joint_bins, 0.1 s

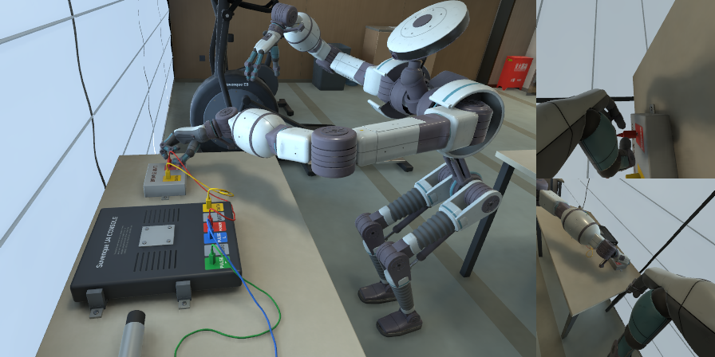R joints 126 82 -57 118 -80 81 -171, 603 -382 289, 0 0 -100, 87 50 0, 119, tips 21 -14 152, 30 130 154, 6 130 154. L joints 124 16 -95 80 19 -61 25, 1006 -62 73, 67 49 -56, -66 74 -15, 10, tips 24 -37 133, 26 -80 136, 9 -55 92. Torso joints 271. Base. Camera 947 1106 635, -22 -85 -48, -97 22 5

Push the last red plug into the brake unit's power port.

128 128 128 128 128 128 128 255 128 128 128 128 128 128 128 128 128 128 128 128 128 129 128 127 21 128 128 128 128 128 128 128 128 128 128 128 128 128
